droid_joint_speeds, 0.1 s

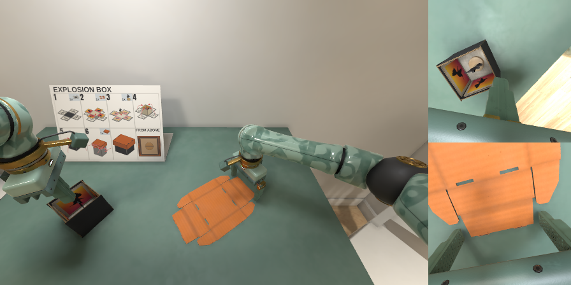R joints 79 25 -85 86 104 -103 -30, 523 -111 820, 0 0 -100, 84 54 0, 110. L joints 77 75 -61 127 133 -123 24, 387 338 971, 0 0 -100, -93 -37 1, 0. Torso joints 282. Base. Camera 173 0 1325, 75 -1 -66, -1 -100 0

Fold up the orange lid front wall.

[0.20, 0.27, -0.11, 0.59, 0.23, -0.06, 1.15, 0.00, 0.07, -0.70, -0.15, -0.06, -0.05, -0.21, -0.13, 1.00, 0.000, 0.000, 0.000, 0.00]
